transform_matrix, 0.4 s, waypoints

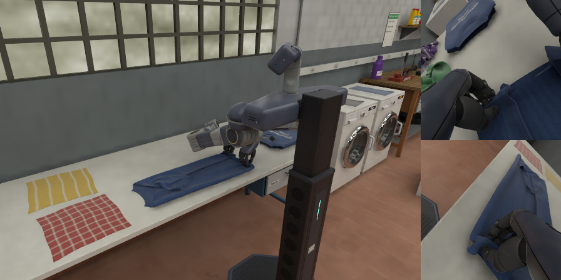R 352 -123 823, -1 2 -100, 0 100 2, 5, tips 16 41 122, 22 61 126, 4 61 125, -13 57 122, -28 57 110. L 529 -125 824, 0 -2 -100, 0 100 -2, 1, tips 16 -43 122, 22 -60 125, 4 -59 125, -13 -55 122, -27 -57 109. Base. Camera -665 955 1611, 72 -57 -40, -62 -79 0
right matrix: -1.000 -0.005 -0.006 0.352 -0.005 1.000 0.016 -0.123 0.006 0.016 -1.000 0.823; gripper: 0.005; thumb: 0.016 0.041 0.122; index: 0.022 0.061 0.126; middle: 0.004 0.061 0.125; ring: -0.013 0.057 0.122; little: -0.028 0.057 0.110
left matrix: -1.000 0.000 0.004 0.529 0.000 1.000 -0.018 -0.125 -0.004 -0.018 -1.000 0.824; gripper: 0.001; thumb: 0.016 -0.043 0.122; index: 0.022 -0.060 0.125; middle: 0.004 -0.059 0.125; ring: -0.013 -0.055 0.122; little: -0.027 -0.057 0.109
base: 0.000 0.000 0.000

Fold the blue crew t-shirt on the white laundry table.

right matrix: -1.000 -0.004 -0.002 0.352 -0.004 1.000 0.004 -0.121 0.002 0.004 -1.000 0.844; gripper: 0.000; thumb: 0.019 0.068 0.108; index: 0.020 0.041 0.118; middle: 0.005 0.050 0.121; ring: -0.013 0.054 0.121; little: -0.027 0.057 0.110
left matrix: -1.000 0.000 0.002 0.529 -0.001 1.000 -0.022 -0.120 -0.002 -0.022 -1.000 0.845; gripper: 0.000; thumb: 0.019 -0.070 0.108; index: 0.020 -0.041 0.118; middle: 0.005 -0.049 0.121; ring: -0.013 -0.053 0.122
